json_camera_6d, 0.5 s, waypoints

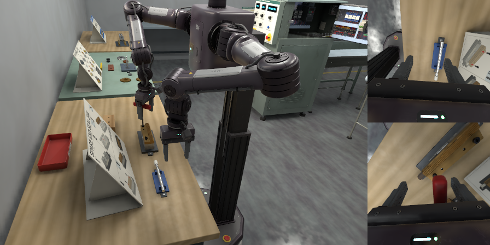R -190 -49 1274, -5 87 50, -42 44 -80, 90. L -26 119 906, -4 86 50, -96 9 -25, 64. Base. Camera 725, 4 -87 -49
{"right": {"position": [-0.190, -0.049, 1.274], "rotation": [0.908, 0.246, -0.339, -0.416, 0.435, -0.798], "gripper": 0.090}, "left": {"position": [-0.026, 0.119, 0.906], "rotation": [0.259, 0.494, -0.830, -0.965, 0.094, -0.245], "gripper": 0.064}, "base": [0.000, 0.000, 0.000]}

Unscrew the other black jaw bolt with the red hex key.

{"right": {"position": [-0.147, -0.071, 1.311], "rotation": [0.863, 0.280, -0.420, -0.503, 0.411, -0.760], "gripper": 0.090}, "left": {"position": [-0.026, 0.120, 0.906], "rotation": [0.259, 0.493, -0.830, -0.965, 0.094, -0.246], "gripper": 0.064}, "base": [0.000, 0.000, 0.000]}
